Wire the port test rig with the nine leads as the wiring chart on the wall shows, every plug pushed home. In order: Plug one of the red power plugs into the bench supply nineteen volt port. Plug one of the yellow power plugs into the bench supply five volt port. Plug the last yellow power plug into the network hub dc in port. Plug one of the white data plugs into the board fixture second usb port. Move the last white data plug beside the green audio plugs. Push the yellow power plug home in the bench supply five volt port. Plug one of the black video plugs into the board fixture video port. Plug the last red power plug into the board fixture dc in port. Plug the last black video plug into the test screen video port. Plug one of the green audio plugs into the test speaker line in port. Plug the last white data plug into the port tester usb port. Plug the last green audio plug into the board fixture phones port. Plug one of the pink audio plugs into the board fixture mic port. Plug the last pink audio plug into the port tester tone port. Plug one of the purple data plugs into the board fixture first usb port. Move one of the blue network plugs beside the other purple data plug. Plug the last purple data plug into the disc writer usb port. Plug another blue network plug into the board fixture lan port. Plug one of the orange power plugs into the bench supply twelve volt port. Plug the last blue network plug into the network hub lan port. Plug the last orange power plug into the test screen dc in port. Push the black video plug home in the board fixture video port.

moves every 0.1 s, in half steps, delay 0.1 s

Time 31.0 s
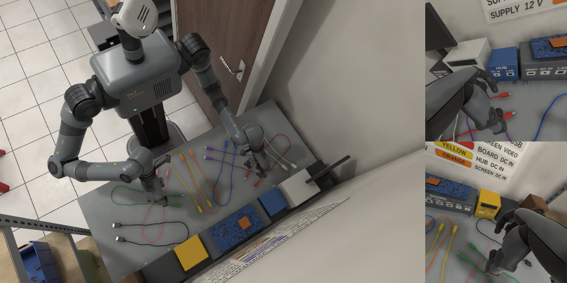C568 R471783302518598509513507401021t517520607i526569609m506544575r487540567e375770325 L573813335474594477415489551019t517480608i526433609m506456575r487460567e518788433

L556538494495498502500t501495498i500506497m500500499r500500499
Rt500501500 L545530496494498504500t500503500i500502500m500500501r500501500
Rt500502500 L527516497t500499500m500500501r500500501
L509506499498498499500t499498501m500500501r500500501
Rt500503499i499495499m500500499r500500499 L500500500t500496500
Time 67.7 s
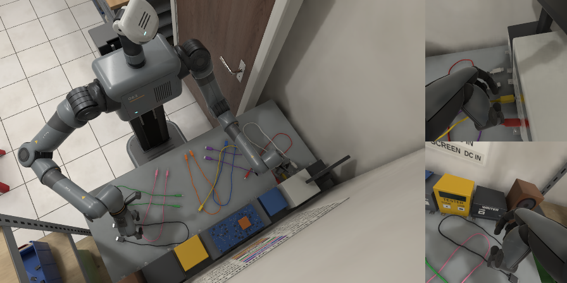C568 R447799273523597512514509401013t517526608i526567609m506544575r487540567e352759331 L607826338509591460440472425007t518471608i525437609m506456575r487460566e528786404

Lt500497500i500505500
Lt500497500i499505500
Li500505500
Lt500497500i500505500
Lt500496500i500504500
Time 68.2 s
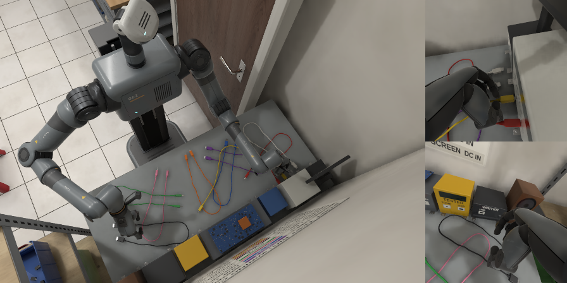C568 R447799273523597512514509401013t517526608i526567609m506544575r487540567e352759332 L607827338509591460440472425000t517466608i525445609m506456575r487460566e529786405

Lt500496500
Lt501496498i500504498
Lt501496497i500505497m500500498r500500499
Lt501496497r500500498
L503498499m500500497
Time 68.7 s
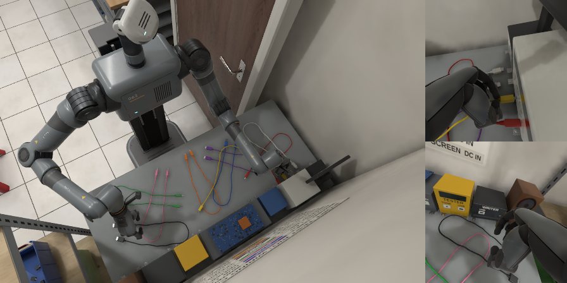C568 R447799273523597512514509401013t517526608i526567609m506544575r487540567e352759331 L607827338509591460440472425000t517464608i524448609m506456575r487460566e529786405

L506494496r500500498
L507494492t501495498i500505497
L508496486t501494498i500506497m500500499
L509496482
L509496478t501493497i499507496m500500498r500499499
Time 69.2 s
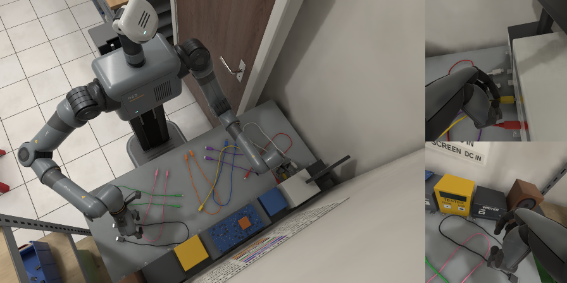C568 R447798273523597512514509401013t517526608i526567609m506544575r487540567e353759331 L608826338508591460441472424000t517464607i524448609m506456572r487460564e530785404

L508496473500502500500
R500502496 L509496471t502493496i499509495r500499498
L507498477
L505496481t502491496m500500499
L503498486i499510495r500500499
